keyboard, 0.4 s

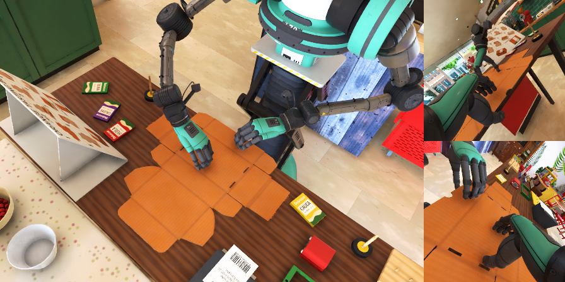R 7 843 583, 0 100 0, 77 0 -64, 66, tips 15 5 124, 21 86 126, 4 87 125, -13 88 121, -28 90 109. L 166 850 642, -48 87 -13, 84 50 23, 52, tips 15 -13 124, 21 -80 125, 4 -80 125, -13 -81 122, -28 -82 109. Base. Camera 1750, 5 80 60, 100 -6 0

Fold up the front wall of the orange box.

R> z6 index 1 2 0 middle 0 2 1 L> a9 r18 s15 q3 x13 thumb 0 -13 -1 index 0 6 0 middle 1 4 0 ring 0 7 0 little 0 6 0
